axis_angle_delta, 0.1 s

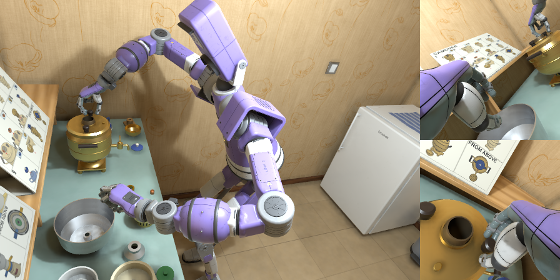R 560 -256 245, -1 -1 -100, 98 -20 0, 30, tips 15 24 124, 24 69 125, 6 69 125, -10 41 65. L 509 232 201, 46 -45 -77, -54 54 -64, 34, tips 15 -23 124, 24 -71 125, 6 -71 125, -10 -40 66. Base. Camera 527 893 909, -35 -75 -56, -93 32 16

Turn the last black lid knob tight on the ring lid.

right position: 0.0 -0.1 0.0; rotation: 0.03 -0.01 1.00 23.5; gripper: 3.0; thumb: 0.0 0.0 0.0; index: 0.0 0.0 0.0; middle: 0.0 0.0 0.0; ring: 0.0 0.0 0.0
left position: 0.0 0.0 0.0; rotation: 0.83 -0.23 0.51 0.1; gripper: 3.4; thumb: 0.0 0.0 0.0; index: 0.0 0.0 0.0; middle: 0.0 -0.1 0.0; ring: 0.0 0.0 0.0
base: 0.0 0.0 0.0
